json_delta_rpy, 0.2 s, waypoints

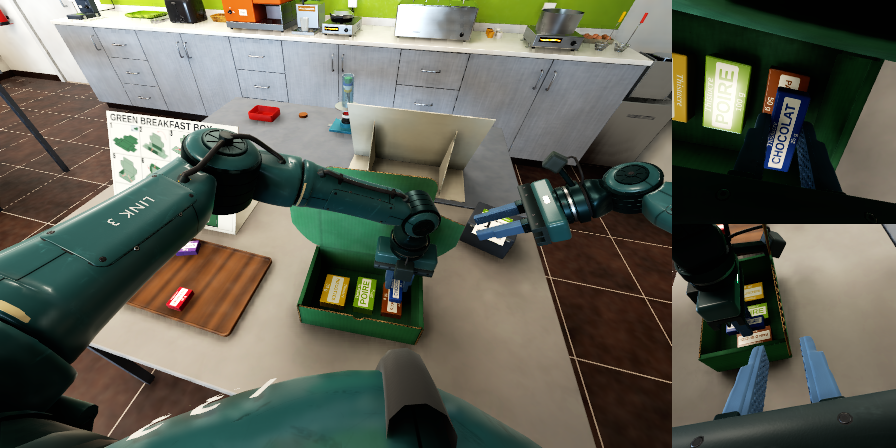R 535 -183 217, 4 80 -60, 100 -1 5, 30. L 463 -43 82, 0 0 -100, 0 -100 0, 25. Base. Head 12 45. Camera 109 16 600, 69 15 -71, 21 -98 0

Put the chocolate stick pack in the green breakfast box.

{"right": {"position": {"x": 0.0, "y": 0.2, "z": -0.2}}, "left": {"position": {"x": 0.5, "y": 2.2, "z": -41.0}, "rotation": {"roll": -0.3, "pitch": -0.5, "yaw": 0.1}, "grip": 0.19}, "base": {"forward": -0.2, "left": 0.1, "turn_left": 0.0}, "head": {"pan": -0.1, "tilt": -0.1}}
